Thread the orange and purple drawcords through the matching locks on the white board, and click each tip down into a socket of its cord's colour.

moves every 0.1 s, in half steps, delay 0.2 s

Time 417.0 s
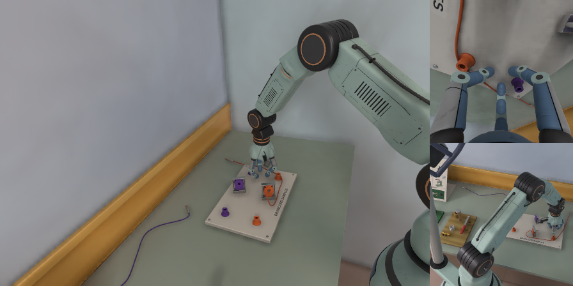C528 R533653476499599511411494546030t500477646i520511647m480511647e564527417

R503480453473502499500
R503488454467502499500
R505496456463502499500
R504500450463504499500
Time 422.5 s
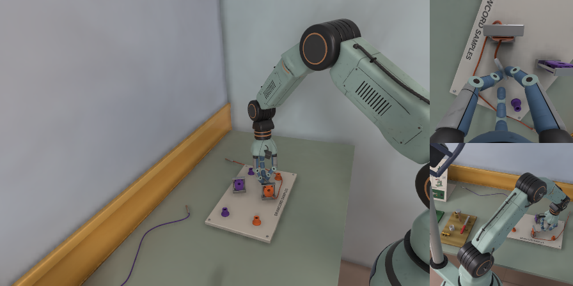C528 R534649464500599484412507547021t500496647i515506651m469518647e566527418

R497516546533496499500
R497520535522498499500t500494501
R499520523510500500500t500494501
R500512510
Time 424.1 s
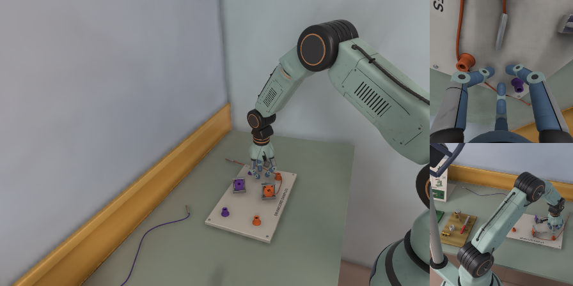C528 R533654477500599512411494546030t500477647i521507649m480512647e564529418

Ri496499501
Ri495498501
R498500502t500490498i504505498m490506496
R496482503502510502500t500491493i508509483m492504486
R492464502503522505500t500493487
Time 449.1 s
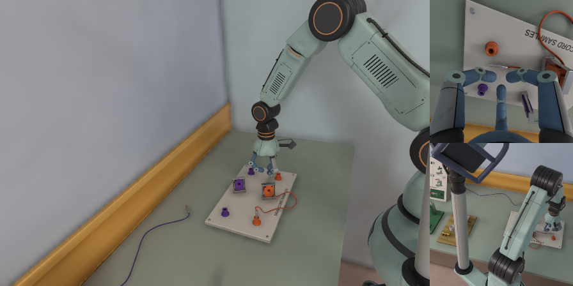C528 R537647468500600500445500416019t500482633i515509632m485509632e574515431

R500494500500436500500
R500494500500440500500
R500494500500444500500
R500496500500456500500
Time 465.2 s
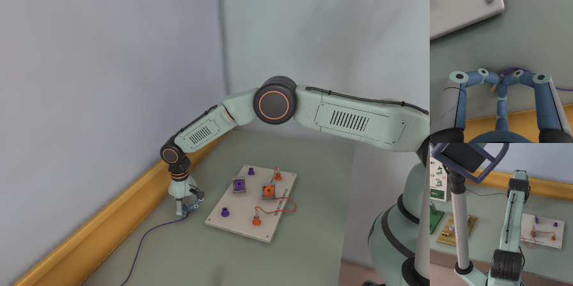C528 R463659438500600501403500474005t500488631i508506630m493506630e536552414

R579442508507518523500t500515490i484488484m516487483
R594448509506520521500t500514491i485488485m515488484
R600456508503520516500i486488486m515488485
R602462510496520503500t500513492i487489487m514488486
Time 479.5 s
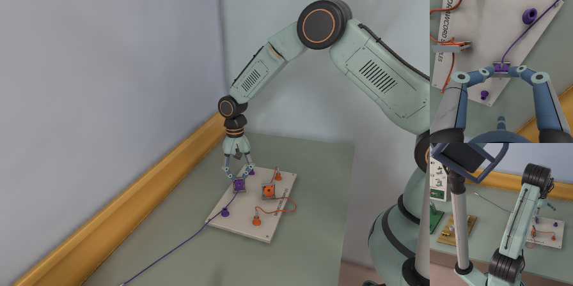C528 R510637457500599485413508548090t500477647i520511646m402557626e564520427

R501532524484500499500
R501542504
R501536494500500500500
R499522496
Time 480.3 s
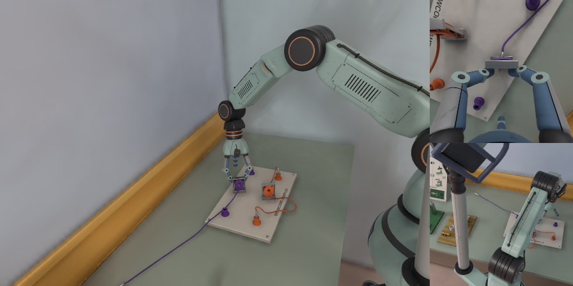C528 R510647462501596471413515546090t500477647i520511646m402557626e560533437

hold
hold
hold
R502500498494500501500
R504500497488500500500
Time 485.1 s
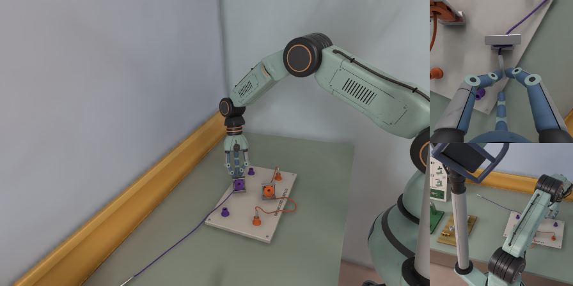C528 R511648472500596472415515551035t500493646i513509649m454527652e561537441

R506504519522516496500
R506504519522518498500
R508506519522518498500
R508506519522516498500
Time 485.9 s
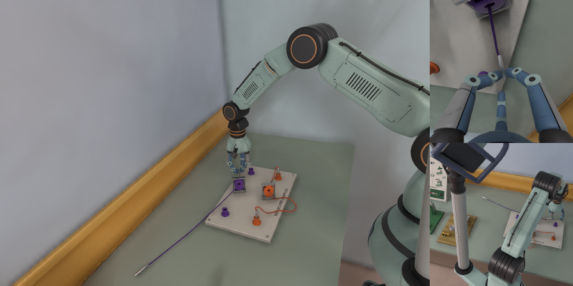C528 R514651483500600502432499573035t500493646i514508649m454527652e562532438

hold
R500502502
hold
hold
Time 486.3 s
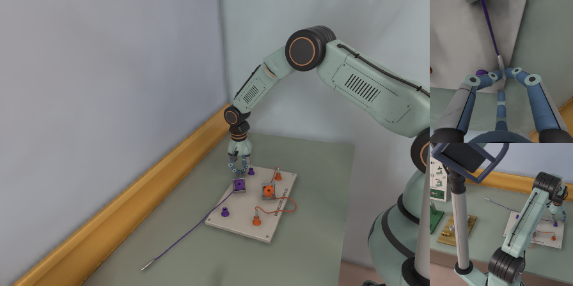C528 R514654485501600505433497575035t500493646i514508649m454527652e562533438

Rt500494499i504502500m497501498
Ri506503500m512493500
Rt500494499m512493500
Rt500493499i504502499m512493499
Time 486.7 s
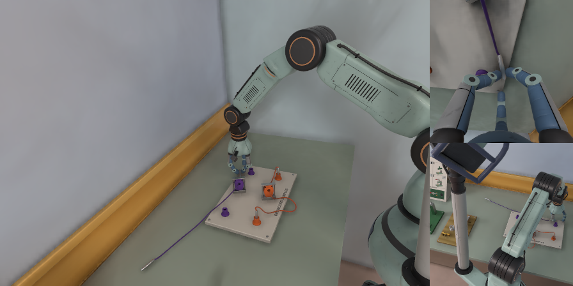C528 R514654485501600505433497575039t500489645i516510649m454526651e562533438

Rt500490502i501501499m512493499
Rt500491502i501500499m512493498
Ri500500499m512493498
Rm508495498
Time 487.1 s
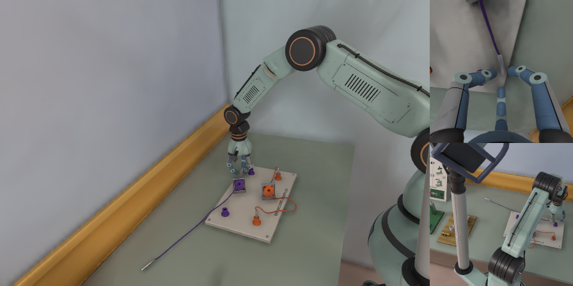C528 R514654485501600505433497574036t500479646i519511648m470517651e562533438

Rm505497497
Rm503498497
Rm502499498
hold
R500498500500498500500t500490498i511506496m490506497
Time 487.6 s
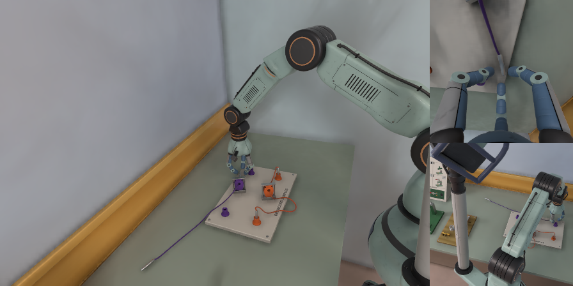C528 R514654485501600505433497574030t500477646i519511647m480511647e562533438

R500488500500488500500t500491493i509505485m493505486
R500476500500472498500t500493487i507504486
R498474498500454498500i501501490m499500490
R497478496499440496500t500503493i494497497m505497497
R497484495497432496500i489494499m511493499
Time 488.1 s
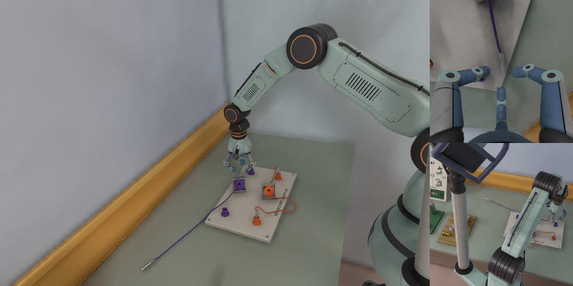C528 R514650485501600505423498564045t500469637i526515634m474515634e563531437

R497488495497432496500t500504499i490494500
R499492494499432496500t500506499i496497500m505497500
R497496495500432498500t500507500i497498500m503498500
R497498495498432498500t500505500
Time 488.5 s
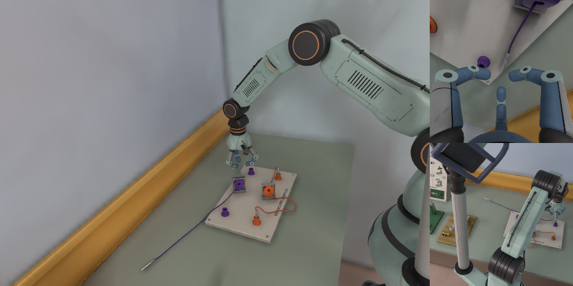C528 R514647484501600504402500518028t500473633i517510633m483510633e563529436

R499498494497432496500t500504500
R499498494497432496500t500504500
R496498493500432498500t500503498i496498497m504498497
R497498495500432498500t500502500i500501500m500501500
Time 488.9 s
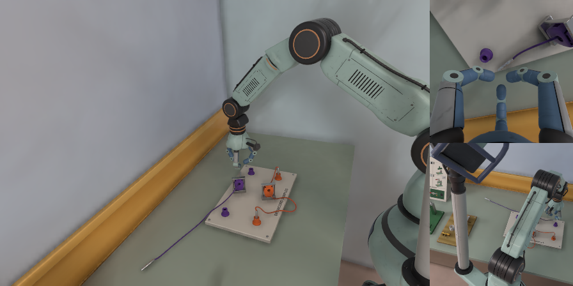C528 R513646482501600503406502466021t500480633i515509633m485509633e563529436

R497498495498432498500i501500500m499501500
R497498495498432498500m498501501
R497498495500432498500i501500501
R497498495500432498500
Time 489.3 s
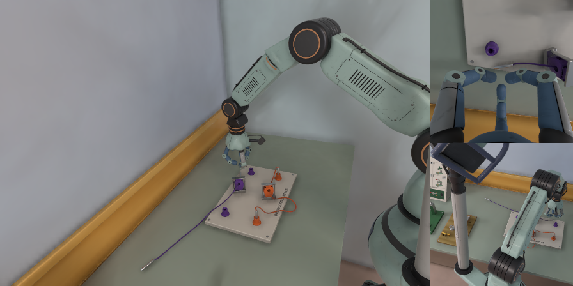C528 R512646481500600502435502424019t500482633i514508632m486509632e563528435

R499498494498432500500
R499500494498432500500
R497500496500432498500
R497498495500434498500
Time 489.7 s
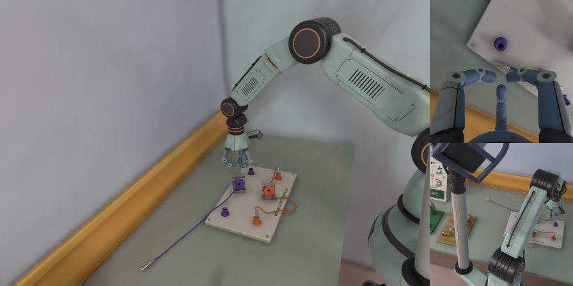C528 R512645479500600501482501402019t500482633i515508633m485509632e563528435

R497498495500442500500
R499500496500458500500
R500500498498472500500
R500500500498486500500
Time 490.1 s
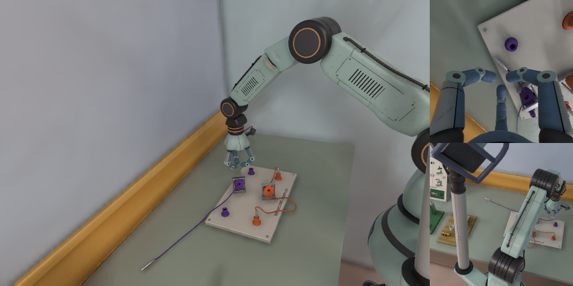C528 R511645478500600501528501404019t500482633i515508633m485509632e563528434

R500500500500494500500
hold
hold
hold
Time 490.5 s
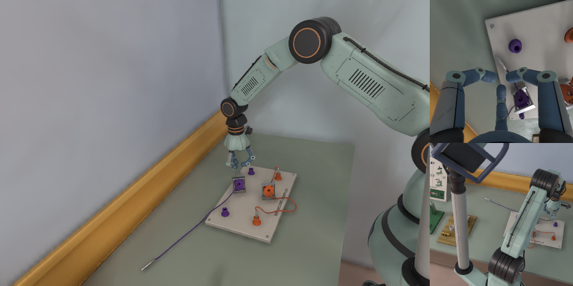C528 R511645478500600500538500407019t500482633i515508633m485509632e563528434

R498512490
R498526480500498500500
R499538476
R499542476500498500500
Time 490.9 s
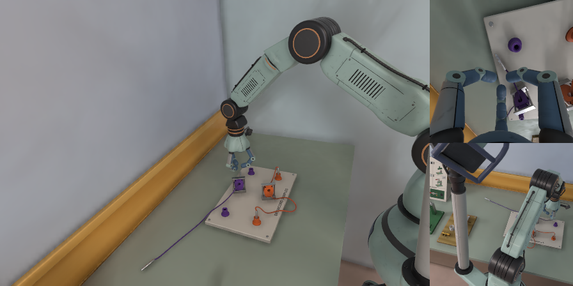C528 R511648476500600500538500408019t500482633i515508633m485509632e562528434

R500542482
R500536490
R501526496
R500516500
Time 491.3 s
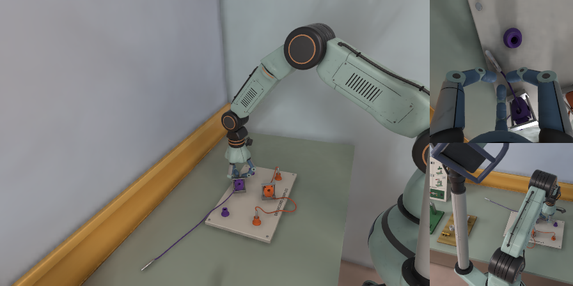C528 R511657472500600500539500408019t500482633i515508633m485509632e559532434

R500508500
hold
hold
R500502500t500505500i496498500m504498500
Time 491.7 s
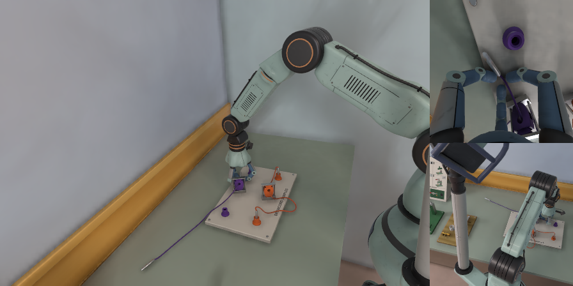C528 R511659472500600500539500408019t500482632i515508632m485508632e558533435

hold
Ri496498500
Rt500504500i496498500m504498500
Rt500504501i496498501m504498501
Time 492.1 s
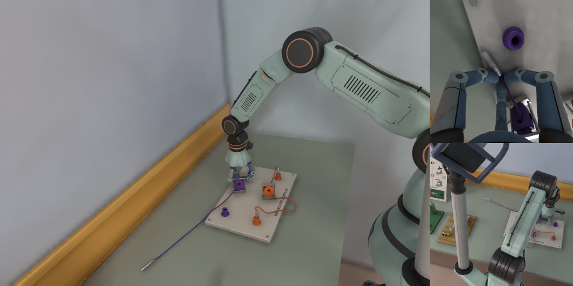C528 R511659472500600500539500408011t500487632i512506632m488507632e558533435

hold
Rt500504500i496498500m504498500
Rt500505500i495497500m505497500
Rt500505500
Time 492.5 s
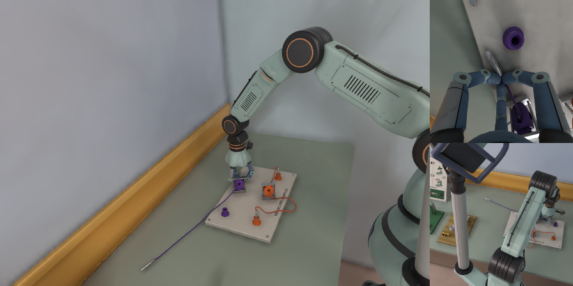C528 R511658472500600500539500408004t500491633i509505633m491505633e558533435

Rt500506499i499500499m505497499
Rt500504497i495497496m505497496
Rt500509493i487493490m512493490
Rt500513489i481489484m517490484
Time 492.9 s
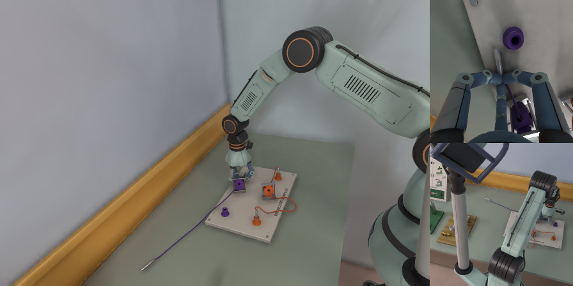C528 R511658472500600500539500408000t500494634i508505634m493504634e558533435

Rt500514489i481488483m518489483
hold
hold
R500492500
R500480500500502500500
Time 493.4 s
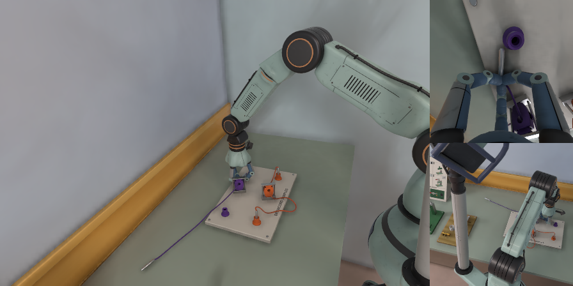C528 R511659472500600500539500408000t500494633i507505633m494504633e558533435

R502460500501508504500
R506444501499516506500
R513440505500528510500
R518444511499540516500
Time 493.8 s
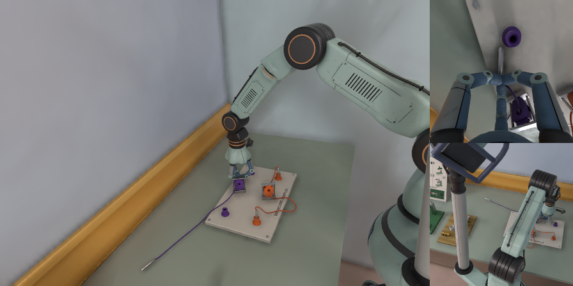C528 R511652472498600501535501406000t500494633i507505633m494504633e562527433

R523456512498546519500
R525472511496548519500
R525482513494548520500
R523484514492546520500
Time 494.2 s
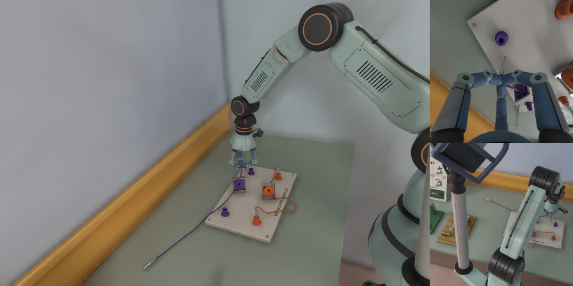C528 R515641474486599502505503400000t500494633i507505633m494504633e570517431

R523484512490546520500
R523486512490544520500
R523488512488544521500
R520492510488540519500
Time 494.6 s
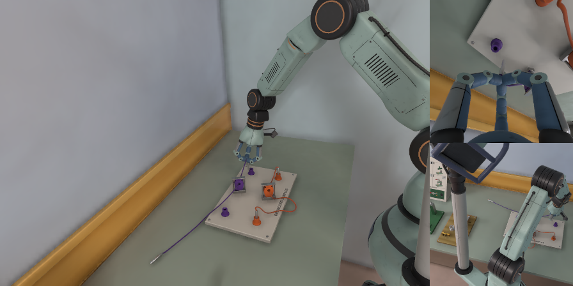C528 R520638477472596503470494405000t500494633i507505633m494504633e577513432

R513500505491528514500
R507506503494518509500
R502506502497510505500
hold
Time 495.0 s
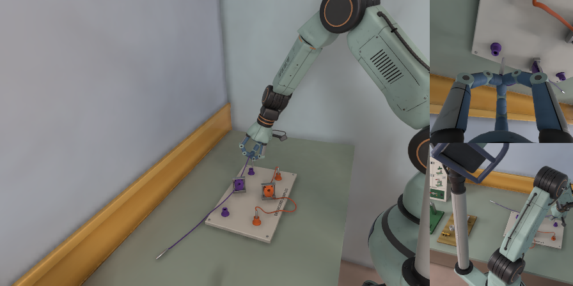C528 R523637479461592505448482417000t500494633i507504633m494504633e581512433

hold
R502502500498500500500
hold
R500500500
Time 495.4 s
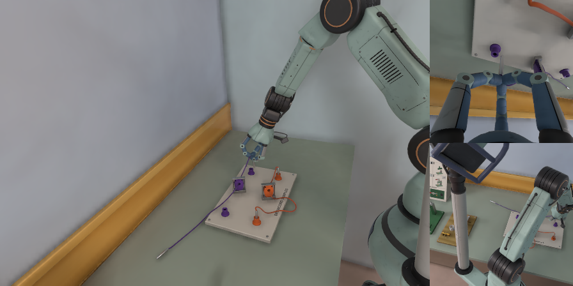C528 R523637479460591505445480419000t500494633i507504633m494504633e581512433

hold
hold
hold
R495502507
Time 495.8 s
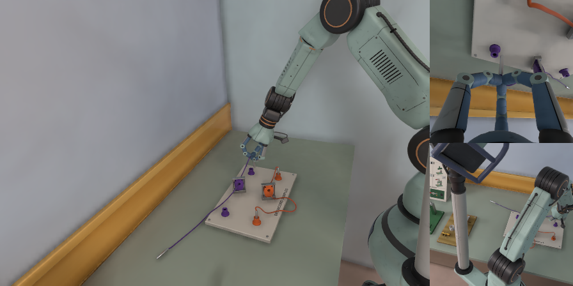C528 R524637479460591504445480419000t500494633i507504633m494504633e581512433

R491506514
R489508517
R489506517
R489506515
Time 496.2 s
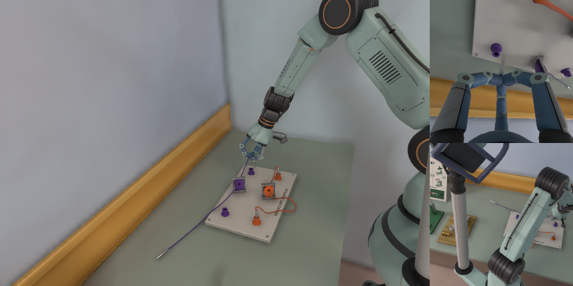C528 R522638481460591504445480419000t500494633i507504633m494504633e580514435

R490506512
R495510507
R498512502
R500514500
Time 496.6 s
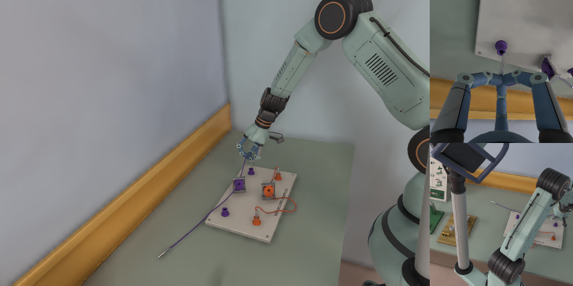C528 R520640484460591504445480419000t500494633i507504633m494504633e579516437

R502514500
R505512497
R509508492
R507512494
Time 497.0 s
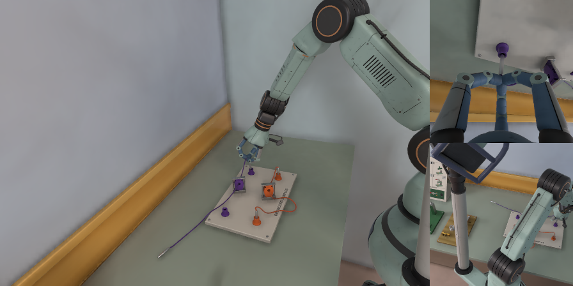C528 R520643484460591504445480419000t500494633i507504633m495504633e578517438

R502516498
R498518500
R498518500
R500518500
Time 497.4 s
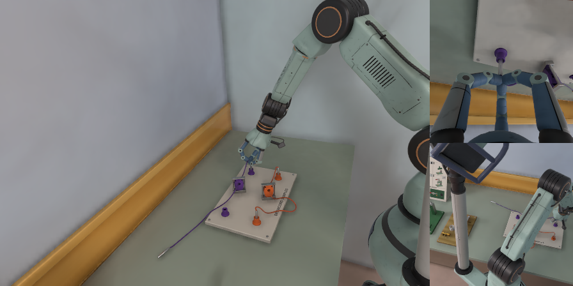C528 R521645483460591504445480419000t500494633i507505633m495504633e578518438

R500516500
R500516500500500500500
R500518498
Rm517489484
